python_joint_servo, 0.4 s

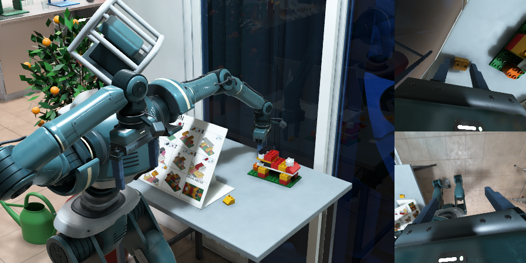R joints 130 54 -84 123 -48 107 -104, 279 -198 436, 0 0 -100, 1 -100 0, 110. L joints 59 92 -127 42 152 -52 -62, 113 781 24, 0 0 -100, 19 -98 0, 47. Torso joints 378. Base. Camera 963 -962 988, -51 76 -41, 83 55 -3
right.servo_j([2.269, 0.950, -1.464, 2.146, -0.836, 1.873, -1.812])
right.gripper.move(0.110)
left.servo_j([1.036, 1.605, -2.216, 0.734, 2.646, -0.915, -1.087])
left.gripper.move(0.047)
torso.move(0.378)
base.move(0.000, 0.000, 0.000)

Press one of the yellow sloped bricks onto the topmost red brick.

left.servo_j([1.039, 1.608, -2.210, 0.738, 2.636, -0.915, -1.082])
left.gripper.move(0.007)
